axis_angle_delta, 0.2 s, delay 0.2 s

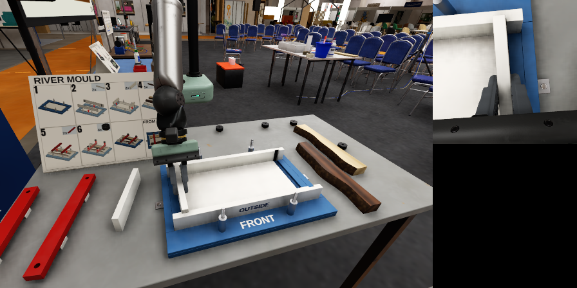R 688 -30 56, 45 1 -89, 1 -100 0, 14. Base. Camera 1080 -55 437, -81 24 -53, 27 96 3

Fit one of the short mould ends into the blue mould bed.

position: 0.0 0.0 -1.0; rotation: 0.10 -0.06 0.99 0.5; gripper: 0.0
base: 0.0 0.0 0.0
